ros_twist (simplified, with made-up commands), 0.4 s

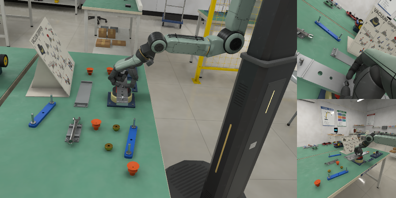R 275 442 885, 3 2 -100, 65 76 4, 9, tips 22 36 128, 23 76 130, 8 53 89, -13 48 80. Base. Camera -645 1004 1432, 69 -54 -48, -56 -82 11

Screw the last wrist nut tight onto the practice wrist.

twist: {linear: {x: 0.001, y: 0.004, z: 0.001}, angular: {x: 0.01, y: 0.00, z: 0.88}}
gripper: {position: 0.009}
thumb: {thumb_x: 0.000, thumb_y: 0.000, thumb_z: 0.000}
index: {index_x: 0.000, index_y: 0.000, index_z: 0.000}
middle: {middle_x: 0.000, middle_y: 0.000, middle_z: 0.000}
ring: {ring_x: 0.000, ring_y: 0.000, ring_z: 0.000}
cmd_vel: {linear: {x: 0.000, y: 0.000}, angular: {z: 0.000}}
